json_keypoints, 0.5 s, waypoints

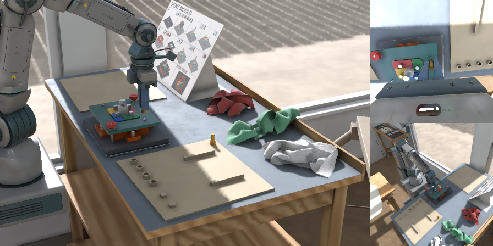R 445 -37 977, -1 0 -100, -3 -100 0, 13. Base. Camera -124 -1539 1674, 38 82 -43, 91 -43 0
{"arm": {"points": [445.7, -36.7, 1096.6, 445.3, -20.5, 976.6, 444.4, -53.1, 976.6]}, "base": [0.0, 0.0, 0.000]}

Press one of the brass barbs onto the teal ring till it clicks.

{"arm": {"points": [447.1, -33.9, 1082.9, 446.6, -24.0, 962.9, 446.0, -44.1, 963.0]}, "base": [-0.2, 0.0, 0.001]}
